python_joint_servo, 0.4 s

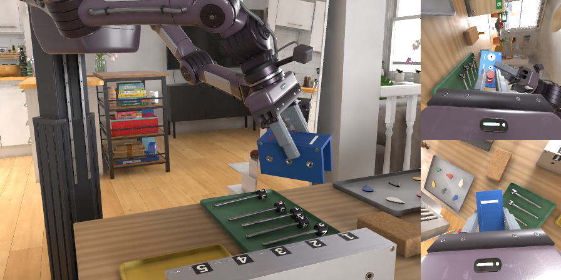R joints 67 24 -53 41 -62 -23 -85, 736 -215 144, 41 20 -89, -9 -96 -26, 53. L joints 37 2 -38 52 -23 5 -82, 696 -117 145, 62 -76 -20, -1 -26 97, 19. Torso joints 795. Camera 935 -895 303, -48 85 -21, 88 48 -2
right.servo_j([1.168, 0.420, -0.929, 0.724, -1.083, -0.404, -1.478])
right.gripper.move(0.053)
left.servo_j([0.647, 0.030, -0.659, 0.904, -0.397, 0.085, -1.423])
left.gripper.move(0.019)
torso.move(0.795)

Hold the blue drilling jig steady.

right.servo_j([1.168, 0.423, -0.927, 0.729, -1.087, -0.404, -1.475])
right.gripper.move(0.043)
left.servo_j([0.647, 0.015, -0.666, 0.893, -0.385, 0.086, -1.428])
left.gripper.move(0.000)
